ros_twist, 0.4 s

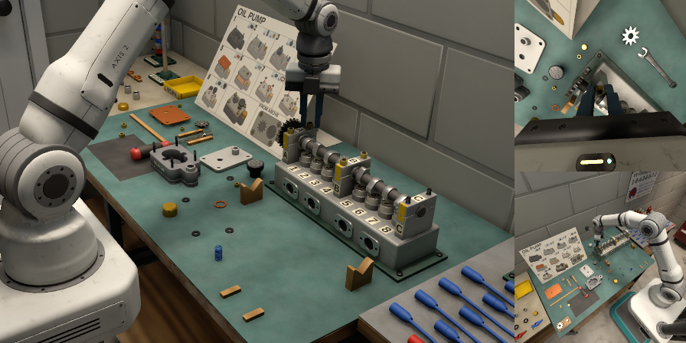R 662 100 151, 0 0 -100, 74 -68 0, 18. Base. Camera -135 -857 709, 50 72 -48, 83 -56 1

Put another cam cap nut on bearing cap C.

twist: {linear: {x: 0.000, y: 0.001, z: 0.021}, angular: {x: 0.00, y: 0.00, z: 0.01}}
gripper: {position: 0.028}
cmd_vel: {linear: {x: 0.000, y: 0.000}, angular: {z: 0.000}}
